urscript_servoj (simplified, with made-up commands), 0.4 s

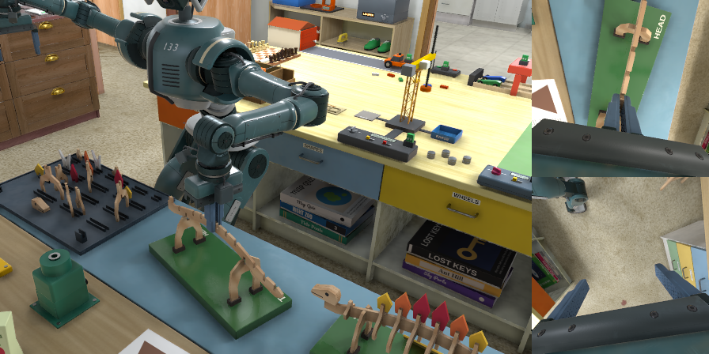R joints 131 82 -106 96 -81 114 -75, 367 -481 279, -1 0 -100, 100 2 -1, 110. L joints 79 92 -75 89 -88 94 -95, 360 566 145, 0 -3 -100, -100 5 -1, 5. Torso joints 312. Base. Camera 875 1272 745, -60 -64 -49, -74 67 3
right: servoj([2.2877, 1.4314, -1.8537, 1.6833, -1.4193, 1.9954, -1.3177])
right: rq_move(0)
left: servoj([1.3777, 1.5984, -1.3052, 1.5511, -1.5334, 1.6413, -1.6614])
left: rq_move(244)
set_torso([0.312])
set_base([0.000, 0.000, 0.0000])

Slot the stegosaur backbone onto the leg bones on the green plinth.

right: servoj([2.2876, 1.4247, -1.8532, 1.6825, -1.4169, 1.9965, -1.3122])
left: servoj([1.3464, 1.5997, -1.3316, 1.5646, -1.5466, 1.5880, -1.6518])
left: rq_move(255)
